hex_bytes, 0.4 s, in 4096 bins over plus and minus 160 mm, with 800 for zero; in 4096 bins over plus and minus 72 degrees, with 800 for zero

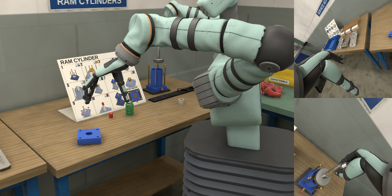R 70 267 1769, -1 100 4, -55 -4 83, 12, tips 13 27 104, 17 53 106, 3 49 105. L -99 267 756, 0 100 0, 100 0 2, 81, tips 13 10 103, 18 -89 104, 3 -90 105. Base. Camera 576, 0 33 94, 100 -1 0

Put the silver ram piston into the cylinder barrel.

7688608097FA8037E3FFF8008008008008008008008008008058017FF800800800000800800800800800800800800800800800800
